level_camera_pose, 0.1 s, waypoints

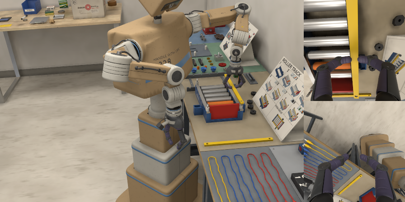R 48 810 1042, 0 100 0, -65 0 76, 27, tips 0 -22 146, 0 21 147. L 413 891 1628, 0 100 2, 100 0 6, 12, tips 0 15 129, 0 -14 130. Base. Camera 995, -3 50 86, 100 5 0
R512702510500600500435500576027t500500500i500500500 L603723657500600502600500506012t500500500i500500500 B500500500

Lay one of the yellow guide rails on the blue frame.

R512702510500600500436500577027 L603724658500600502600500506000t500484489i500522487
